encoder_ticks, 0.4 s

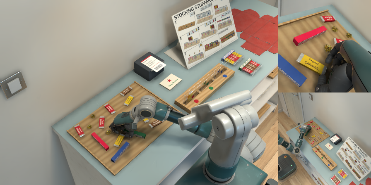R joints 25 32 -28 106 41 -74 15, 543 -102 14, -5 13 -99, 93 37 0, 16, tips 17 25 106, 17 69 108, 6 43 74, -10 40 66, -22 39 59. Torso joints 720. Base. Camera -89 419 1149, 48 -49 -73, -72 -69 -2
2338,2412,1732,3256,2509,1209,2220,16,17,25,106,17,69,108,6,43,74,-10,40,66,-22,39,59,720,0,0,2048

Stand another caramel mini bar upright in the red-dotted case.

2329,2409,1727,3243,2499,1225,2217,16,17,25,106,17,69,108,6,43,74,-10,40,66,-21,39,60,720,0,0,2048
